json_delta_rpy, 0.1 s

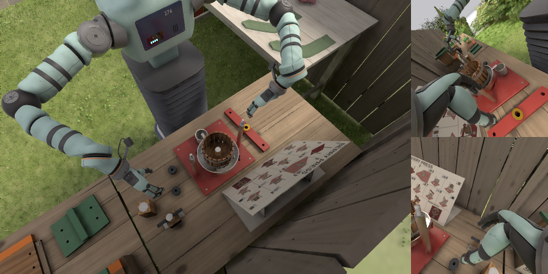R 517 -322 249, 0 44 -90, 100 -2 0, 66, tips 13 0 105, 18 78 105, 3 79 105. L 489 145 220, -12 -1 -99, -6 100 0, 58, tips 12 -4 105, 18 -75 105, 3 -75 105. Base. Camera 789 -261 966, -38 21 -90, 57 82 -5

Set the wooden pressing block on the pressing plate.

{"right": {"position": {"x": -0.1, "y": -21.5, "z": -11.2}, "rotation": {"roll": 2.5, "pitch": -0.2, "yaw": -3.1}, "grip": 0.81}, "left": {"grip": 0.71}}
